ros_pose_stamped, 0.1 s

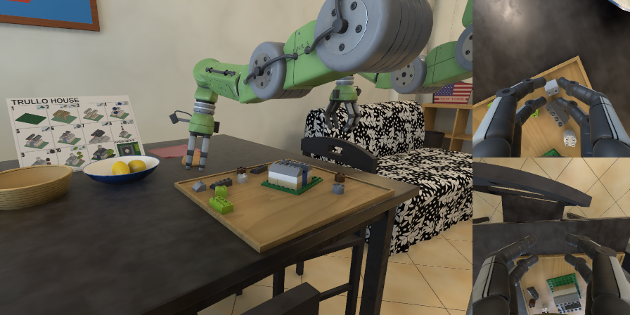R 477 -338 152, 0 0 -100, -100 2 0, 45, tips 18 -31 147, 18 30 147, -18 30 147, -18 -30 146. L 547 225 82, 0 22 -98, 89 -44 -10, 17, tips 19 17 146, 18 -16 145, -18 -15 145, -18 16 145. Base. Camera -137 540 303, 80 -54 -26, -56 -83 -1
right_pose: {position: {x: 0.4767, y: -0.3377, z: 0.1520}, orientation: {x: 0.700, y: -0.714, z: 0.001, w: 0.002}}
right_gripper: {position: 0.0450}
right_thumb: {thumb_x: 0.0184, thumb_y: -0.0305, thumb_z: 0.1470}
right_index: {index_x: 0.0184, index_y: 0.0304, index_z: 0.1466}
right_middle: {middle_x: -0.0184, middle_y: 0.0304, middle_z: 0.1468}
right_ring: {ring_x: -0.0184, ring_y: -0.0303, ring_z: 0.1463}
left_pose: {position: {x: 0.5467, y: 0.2250, z: 0.0818}, orientation: {x: -0.848, y: -0.519, z: -0.059, w: 0.094}}
left_gripper: {position: 0.0166}
left_thumb: {thumb_x: 0.0186, thumb_y: 0.0169, thumb_z: 0.1456}
left_index: {index_x: 0.0184, index_y: -0.0156, index_z: 0.1452}
left_middle: {middle_x: -0.0184, middle_y: -0.0151, middle_z: 0.1452}
left_ring: {ring_x: -0.0184, ring_y: 0.0161, ring_z: 0.1453}
base: {forward: 0.0000, left: 0.0000, turn_left: 0.000}

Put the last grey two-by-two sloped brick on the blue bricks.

right_pose: {position: {x: 0.4765, y: -0.3378, z: 0.1520}, orientation: {x: 0.700, y: -0.714, z: 0.001, w: 0.002}}
right_gripper: {position: 0.0449}
right_thumb: {thumb_x: 0.0184, thumb_y: -0.0301, thumb_z: 0.1469}
right_index: {index_x: 0.0184, index_y: 0.0301, index_z: 0.1465}
right_middle: {middle_x: -0.0184, middle_y: 0.0300, middle_z: 0.1467}
right_ring: {ring_x: -0.0184, ring_y: -0.0300, ring_z: 0.1463}
left_pose: {position: {x: 0.5505, y: 0.2206, z: 0.0839}, orientation: {x: -0.905, y: -0.409, z: -0.052, w: 0.106}}
left_gripper: {position: 0.0246}
left_thumb: {thumb_x: 0.0187, thumb_y: 0.0203, thumb_z: 0.1464}
left_index: {index_x: 0.0184, index_y: -0.0204, index_z: 0.1463}
left_middle: {middle_x: -0.0184, middle_y: -0.0201, middle_z: 0.1463}
left_ring: {ring_x: -0.0184, ring_y: 0.0195, ring_z: 0.1464}
